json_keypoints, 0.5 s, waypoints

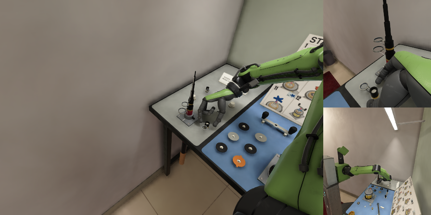R 390 -390 28, -45 51 -73, 75 66 0, 22, tips 15 21 124, 15 73 125, 7 43 74, -10 41 66. Base. Head -27 44. Camera 123 -63 484, 64 -32 -70, -46 -89 -2
{"arm": {"points": [443.2, -451.6, 116.0, 373.9, -403.8, 28.0, 405.4, -376.4, 28.0], "thumb": [15.2, 21.2, 124.4], "index": [15.2, 72.6, 125.1], "middle": [6.7, 43.4, 73.7], "ring": [-9.9, 40.6, 65.6]}, "base": [0.0, 0.0, 0.000], "head": [-0.479, 0.766]}

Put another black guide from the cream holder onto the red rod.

{"arm": {"points": [441.1, -449.3, 111.9, 374.9, -399.1, 23.7, 400.6, -376.9, 23.6], "thumb": [15.2, 26.2, 124.3], "index": [15.2, 68.6, 125.1], "middle": [6.6, 43.5, 72.9], "ring": [-9.9, 40.5, 65.0]}}
